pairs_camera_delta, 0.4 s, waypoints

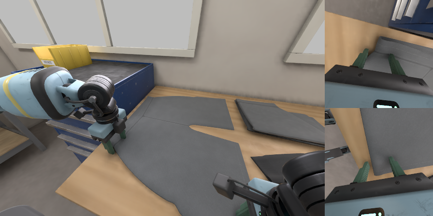R 169 256 214, -1 82 57, 30 -55 78, 57. L -166 129 399, 0 82 57, 30 -54 78, 59. Base. Head 17 34. Camera 1146, 0 -83 -56

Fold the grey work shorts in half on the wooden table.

R: position x=+0 y=+2 z=+1 rotation rx=-0.6 ry=+0.0 rz=+0.0 grip=-5 | L: position x=+0 y=+2 z=+2 rotation rx=-0.5 ry=-0.1 rz=+0.2 grip=-7 | base forward=+0 left=+0 turn_left=+0.0
